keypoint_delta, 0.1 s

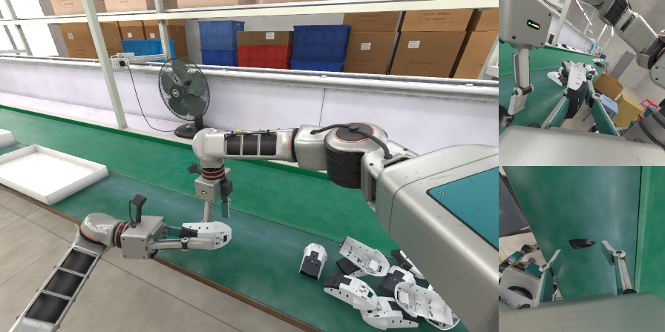R -99 505 531, 0 100 0, 42 0 91, 86. L -101 420 384, 100 3 -6, -5 -26 -97, 14. Camera 582, 0 49 87, 100 0 0

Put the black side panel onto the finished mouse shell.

R501527499500499500500500500 L500500500501504514499497486
